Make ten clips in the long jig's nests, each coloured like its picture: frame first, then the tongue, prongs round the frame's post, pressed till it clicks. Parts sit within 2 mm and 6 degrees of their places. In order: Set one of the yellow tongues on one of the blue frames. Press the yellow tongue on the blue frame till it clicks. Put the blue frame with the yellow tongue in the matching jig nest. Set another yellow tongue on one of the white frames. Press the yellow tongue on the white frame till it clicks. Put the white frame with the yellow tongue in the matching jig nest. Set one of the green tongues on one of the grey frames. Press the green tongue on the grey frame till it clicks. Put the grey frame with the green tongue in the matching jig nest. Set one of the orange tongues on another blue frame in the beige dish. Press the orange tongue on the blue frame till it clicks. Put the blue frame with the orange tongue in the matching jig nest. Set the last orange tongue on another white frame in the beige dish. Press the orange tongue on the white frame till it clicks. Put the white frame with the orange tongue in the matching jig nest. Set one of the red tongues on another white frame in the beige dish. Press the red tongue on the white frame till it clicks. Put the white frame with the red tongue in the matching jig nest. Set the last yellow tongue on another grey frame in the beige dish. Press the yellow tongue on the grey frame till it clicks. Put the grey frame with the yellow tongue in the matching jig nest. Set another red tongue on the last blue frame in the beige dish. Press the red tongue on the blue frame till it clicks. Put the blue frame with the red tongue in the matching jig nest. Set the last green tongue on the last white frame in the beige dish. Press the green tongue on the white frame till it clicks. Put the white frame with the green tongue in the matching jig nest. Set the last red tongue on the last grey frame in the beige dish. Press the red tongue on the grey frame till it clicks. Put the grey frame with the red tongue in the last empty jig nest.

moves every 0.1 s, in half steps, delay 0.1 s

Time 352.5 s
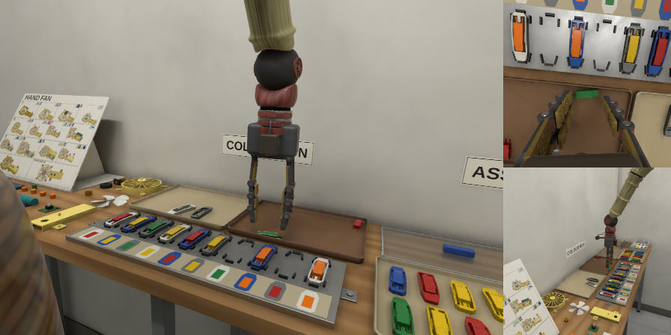C512 R511552382500600500404500527049e478396332

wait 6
R500496497500496500500
R500496497498492501500
hold
R499498498500498500500
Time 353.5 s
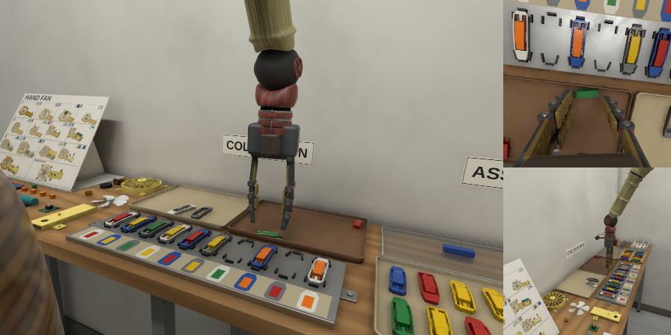C512 R511552382500600500403500524049e478396332

hold
hold
hold
R499496498
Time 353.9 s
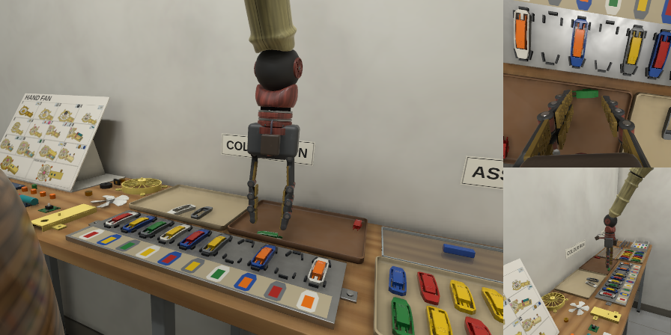C512 R511552382500600500403500524049e478397333

R499496498500502500500
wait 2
R500498497500502500500
R500498497500504500500
hold
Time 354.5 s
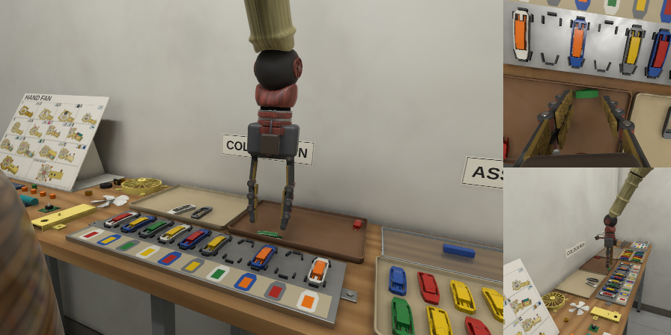C512 R511552382500600500403500525049e478397333

hold
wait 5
R502496499502498499500
hold
hold
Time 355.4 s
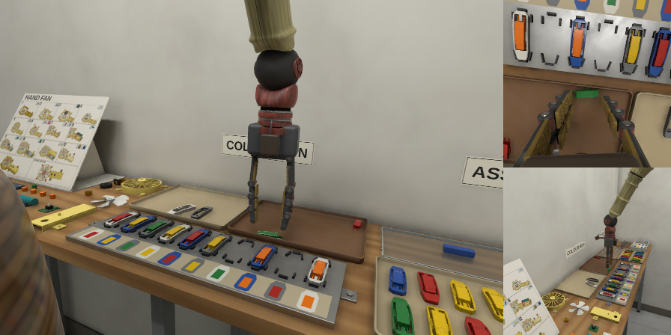C512 R511552382501600500403500525049e478396332

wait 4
R498496497500498503500
hold
R499498498500498500500
hold
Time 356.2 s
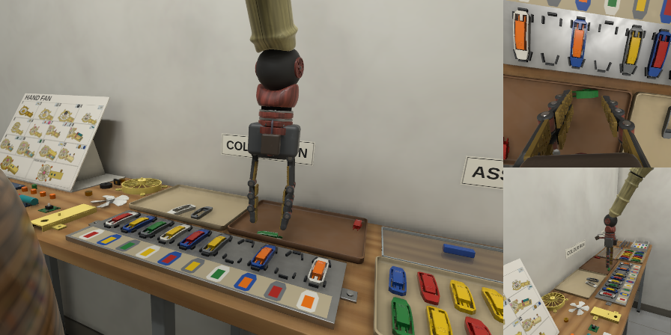C512 R511552382499600500403499524049e478396332

hold
hold
R499496498500504500500
R499496498500506500500
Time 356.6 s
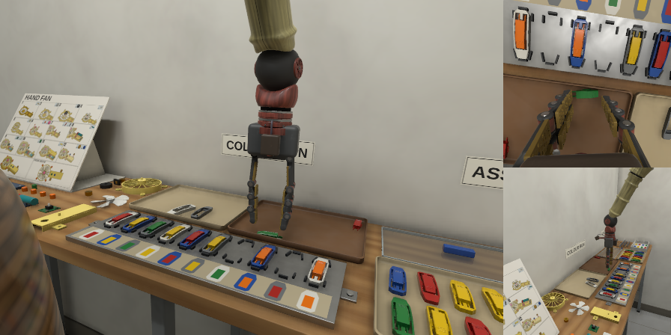C512 R511552382500600500403500525049e478397332

hold
hold
R500496497
R500496497500498500500
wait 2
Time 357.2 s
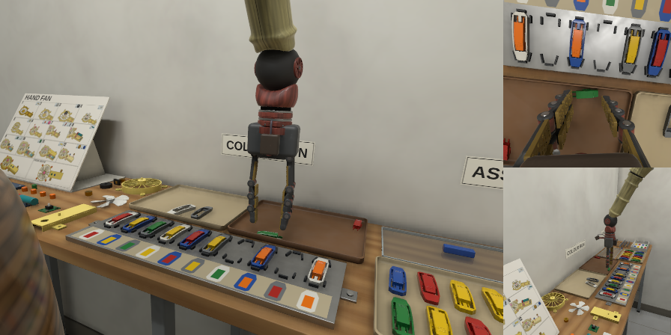C512 R511552382500600500403500526048e478396332

R500498497
hold
hold
hold
R500496500
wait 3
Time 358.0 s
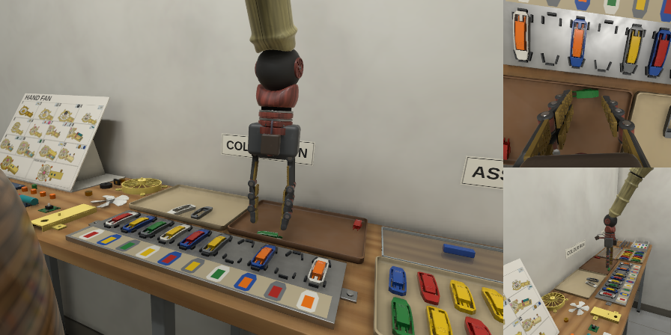C512 R511552382500600500403500525049e478397333

R499500498
R498504497502502499500
R498508497
R498508497500504500500
R498508497
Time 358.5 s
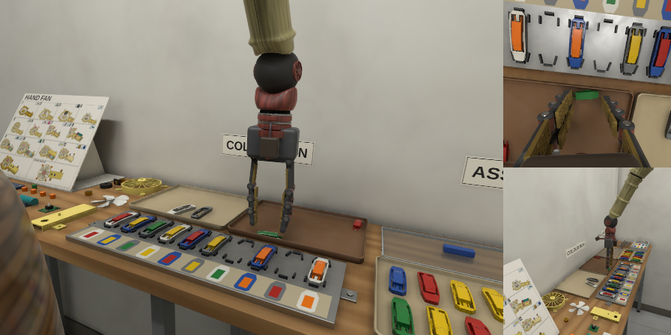C512 R511554382500600500404500526049e478397333

R499508498
R500508497
R500508497
R500508497
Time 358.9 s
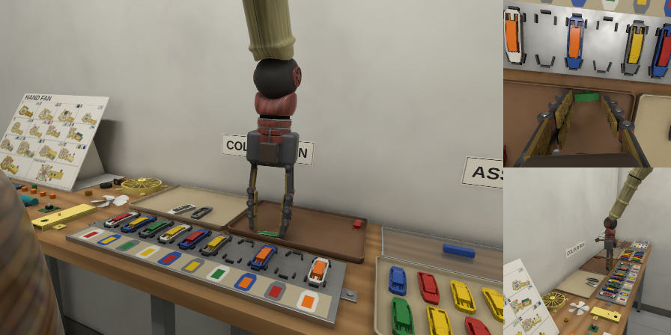C512 R511556382500600500404500528049e479399334

R499506498
hold
hold
hold
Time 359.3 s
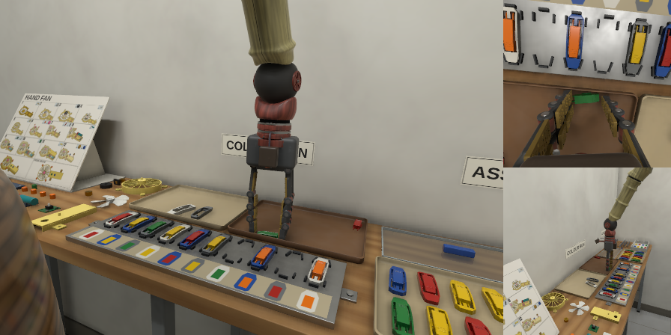C512 R511557382500600500404500528049e479400334

R500498497500500500484
hold
R499498498
hold
hold
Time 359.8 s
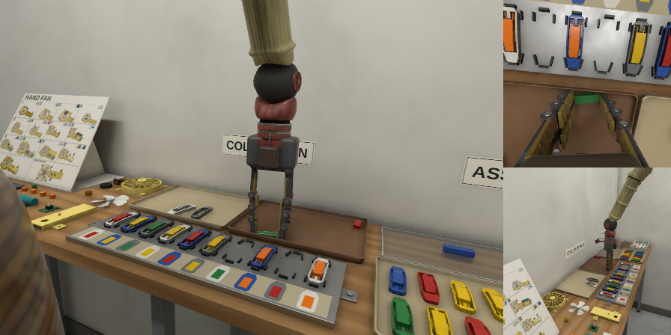C512 R511558382500600500404500528041e479400335

hold
hold
hold
hold
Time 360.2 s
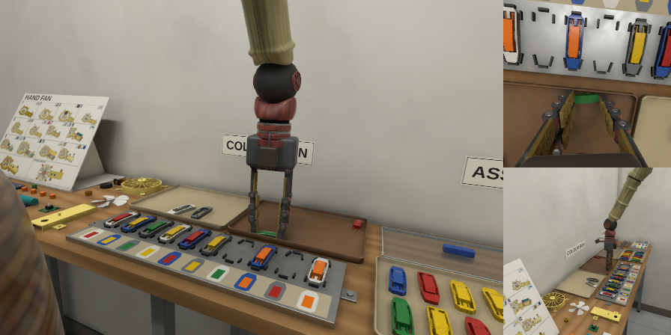C512 R510558382500600500404500528040e479400335

R500496497502500499490
hold
hold
R499498498
